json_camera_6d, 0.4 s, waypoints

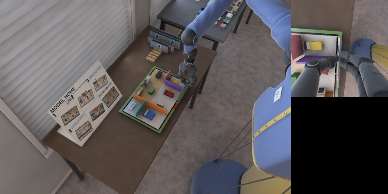R 264 -89 1510, 6 60 79, 86 38 -35, 0, tips 0 -11 176, 15 11 178, -15 11 178. Base. Camera 1285, 1 -57 -82
{"arm": {"position": [0.264, -0.089, 1.510], "rotation": [0.515, -0.699, 0.496, 0.855, 0.381, -0.351], "gripper": 0.000, "thumb": [0.000, -0.011, 0.176], "index": [0.015, 0.011, 0.178], "middle": [-0.015, 0.011, 0.178]}, "base": [0.000, 0.000, 0.000]}

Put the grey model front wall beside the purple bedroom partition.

{"arm": {"position": [0.260, -0.088, 1.513], "rotation": [0.522, -0.683, 0.510, 0.851, 0.378, -0.365], "gripper": 0.000, "thumb": [0.000, 0.015, 0.162], "index": [0.015, -0.010, 0.167], "middle": [-0.015, -0.010, 0.167]}, "base": [0.000, 0.000, -0.001]}
